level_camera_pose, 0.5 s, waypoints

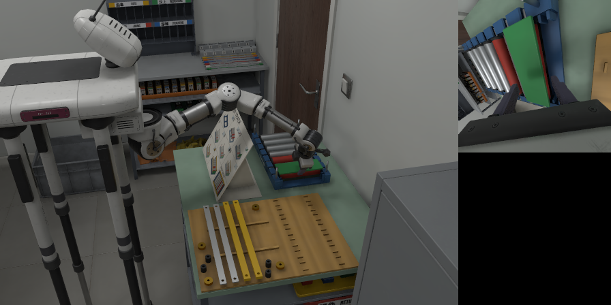R 275 1069 1561, -10 85 52, 16 53 -83, 66. Base. Camera 1169, -1 54 84, 100 2 0
R569767640490585552516553417066 B500500500

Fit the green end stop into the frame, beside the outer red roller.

R568771634483554583510584447025
